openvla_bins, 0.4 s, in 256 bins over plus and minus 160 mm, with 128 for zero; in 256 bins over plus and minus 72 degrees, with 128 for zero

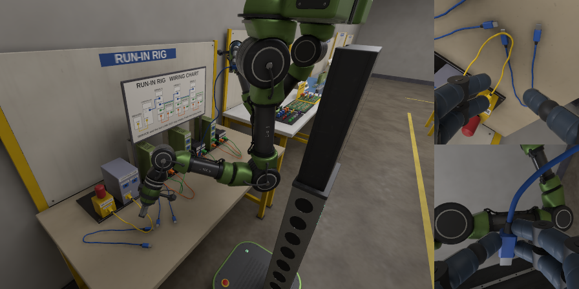R 70 -327 876, -13 76 -64, -1 65 76, 8, tips 0 -13 145, 12 13 146, -12 13 147. L -256 227 784, -32 62 72, -20 70 -69, 30, tips 0 24 145, 12 -23 146, -12 -23 147. Base. Camera 843, 5 -87 -50

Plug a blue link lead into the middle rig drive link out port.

128 128 128 128 128 128 0 128 128 128 128 128 128 128 128 128 128 128 128 128 128 128 59 128 128 128 128 128 128 128 128 128 128 128 128
